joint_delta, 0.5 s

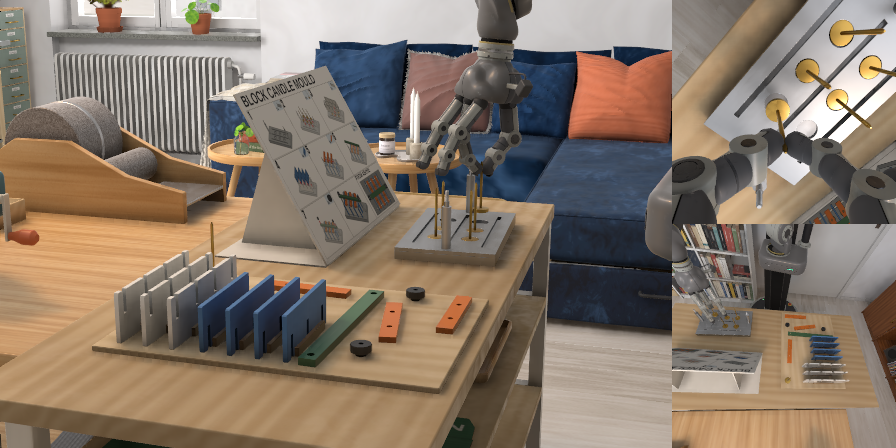R joints 42 25 9 108 -11 55 -100, 501 -268 906, 6 9 -99, 65 75 11, 0, tips 0 -12 175, 30 94 176, 0 10 178, -30 97 176. Torso joints 696. Camera -26 1428 1264, 41 -87 -26, -90 -43 -1

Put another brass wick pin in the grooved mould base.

R499506500509506476508500t500511495i500500500m500482492r500500500
